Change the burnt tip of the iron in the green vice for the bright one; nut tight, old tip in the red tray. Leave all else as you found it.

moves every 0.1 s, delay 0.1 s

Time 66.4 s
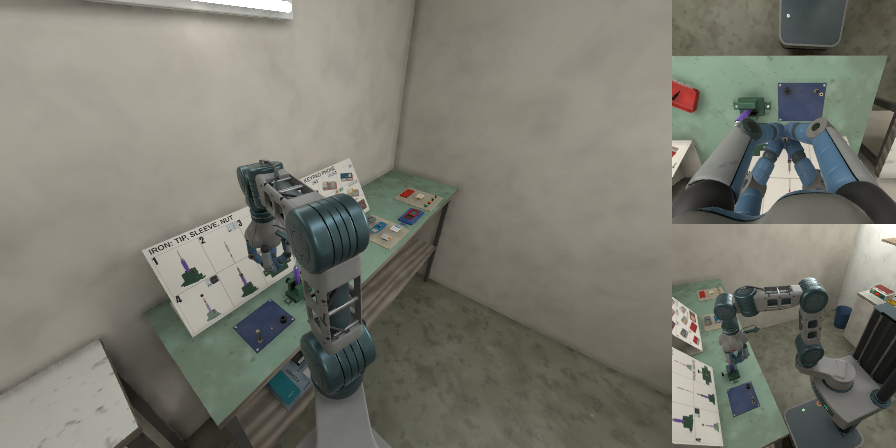C535 R456626385500600500400500492004t500490658i511500658m500512658r489500658e496556325

R520498545
R517503537
R511507528
R506511517
R503513508
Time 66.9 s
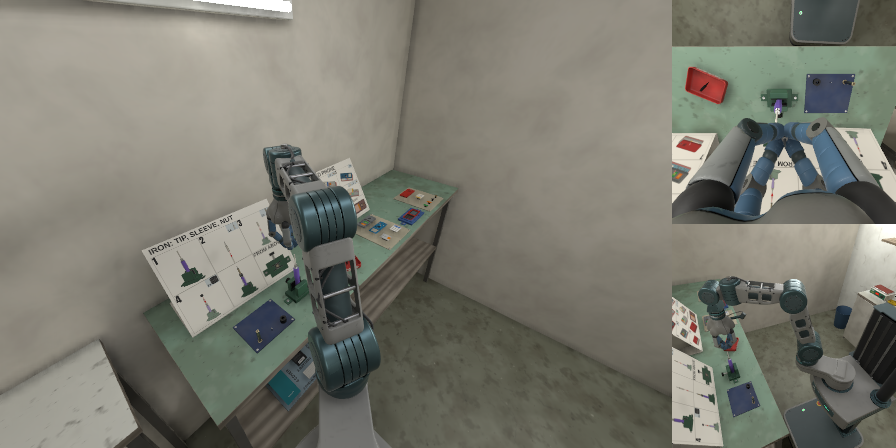C535 R465624405500600499400500492004t500490658i511500658m500512658r489500658e493560339

R502508503
R500503500501500500500
hold
hold
R501504500
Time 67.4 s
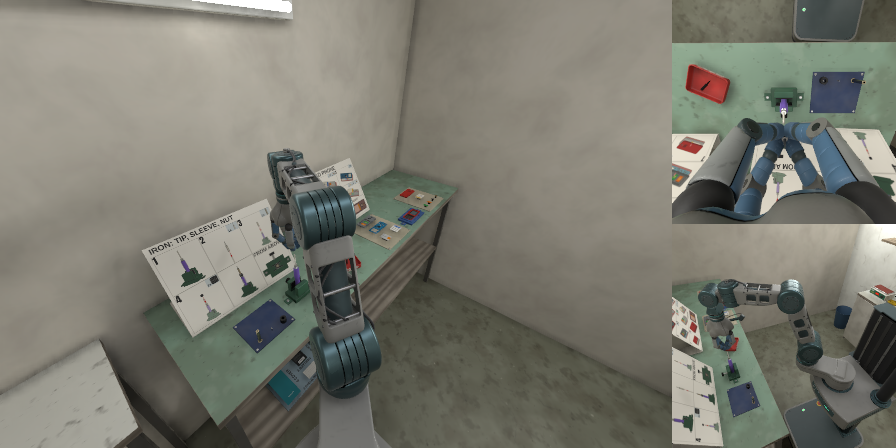C535 R466628407500600500400500492004t500490658i511500658m500512658r489500658e494561341

R501508500
R501509500
R500508500
R500505500
R500503500500503500500
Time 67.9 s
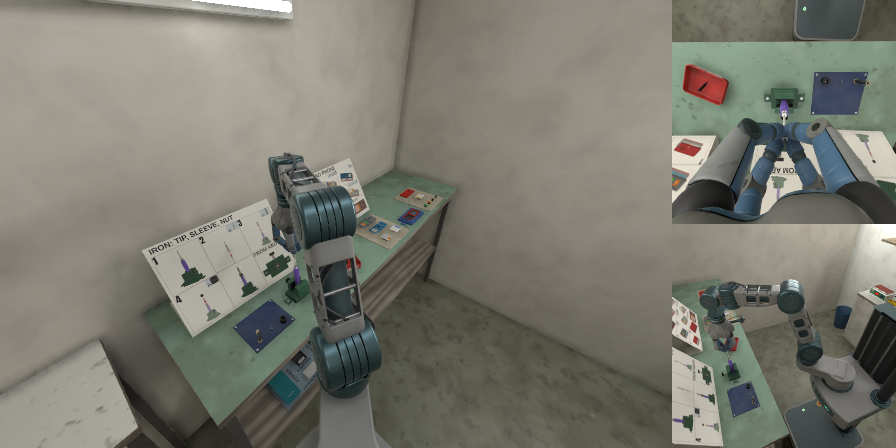C535 R466632407500600500400500492004t500490658i511500658m500512658r489500658e494561341

R500501500500521500500
R500501499500540500500
R499500499500551500500
R500500500500554500500
R500501500500556500500
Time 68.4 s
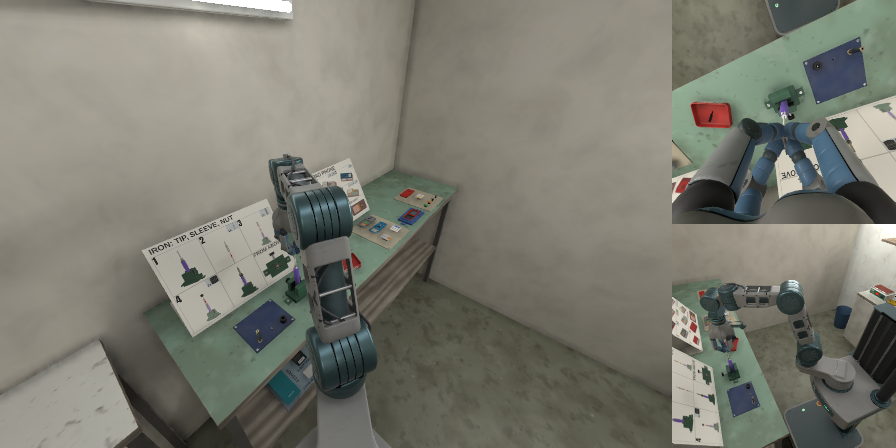C535 R466632407500600500408500540004t500490658i511500658m500512658r489500658e492560340

R500501500500556500500
R499501500500554500500
R500501500500548500500
R500502500500530500500
R500501499500511500500
